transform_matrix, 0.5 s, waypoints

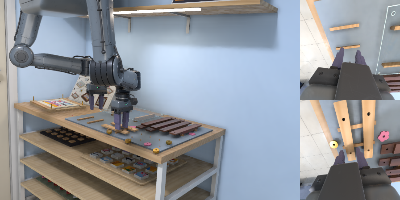R 299 -23 43, 0 0 -100, 98 22 0, 38. L 290 210 85, 0 0 -100, 99 -11 0, 38. Base. Camera -376 -1057 402, 62 76 -18, 78 -62 6
right matrix: -0.216 0.976 0.002 0.299 0.976 0.216 -0.001 -0.023 -0.002 0.002 -1.000 0.043; gripper: 0.038
left matrix: 0.111 0.994 -0.002 0.290 0.994 -0.111 0.000 0.210 0.000 -0.002 -1.000 0.085; gripper: 0.038
base: 0.000 0.000 0.000

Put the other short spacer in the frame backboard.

right matrix: -0.214 0.977 -0.004 0.299 0.977 0.214 0.007 -0.022 0.007 -0.003 -1.000 0.033
left matrix: 0.112 0.994 -0.006 0.290 0.994 -0.112 -0.002 0.210 -0.003 -0.006 -1.000 0.085
